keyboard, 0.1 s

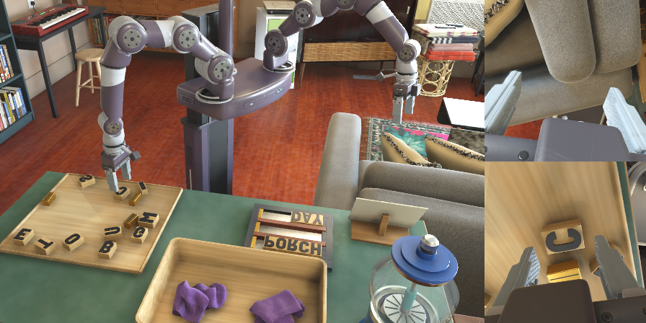R -386 828 1151, 1 100 0, 35 0 94, 64. L 584 637 1326, 12 99 -10, -64 0 -77, 94. Base. Camera 895, 2 54 84, 100 -3 0

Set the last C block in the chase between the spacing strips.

-
